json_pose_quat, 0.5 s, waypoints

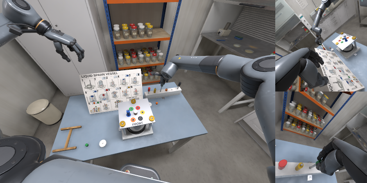R 702 -77 150, -1 0 -100, 99 -14 -1, 8, tips 17 34 123, 24 58 124, 6 59 124, -13 40 63. L 523 421 411, 0 0 -100, -34 94 0, 40, tips 16 -18 123, 26 -75 125, 6 -75 125, -13 -40 67. Base. Head 10 48. Camera 128 14 670, 66 12 -74, 18 -98 0
{"right": {"position": [0.702, -0.077, 0.150], "rotation": [0.004, -0.756, -0.655, 0.004], "gripper": 0.008, "thumb": [0.017, 0.034, 0.123], "index": [0.024, 0.058, 0.124], "middle": [0.006, 0.059, 0.124], "ring": [-0.013, 0.040, 0.063]}, "left": {"position": [0.523, 0.421, 0.411], "rotation": [0.001, 0.173, -0.985, 0.001], "gripper": 0.040, "thumb": [0.016, -0.018, 0.123], "index": [0.026, -0.075, 0.125], "middle": [0.006, -0.075, 0.125], "ring": [-0.013, -0.040, 0.067]}, "base": [0.000, 0.000, 0.000], "head": [0.179, 0.839]}

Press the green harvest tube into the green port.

{"right": {"position": [0.700, -0.075, 0.215], "rotation": [0.004, -0.751, -0.660, 0.003], "gripper": 0.000, "thumb": [0.020, 0.059, 0.113], "index": [0.023, 0.046, 0.119], "middle": [0.006, 0.048, 0.119], "ring": [-0.013, 0.041, 0.058]}, "left": {"position": [0.523, 0.421, 0.412], "thumb": [0.017, -0.018, 0.123]}}
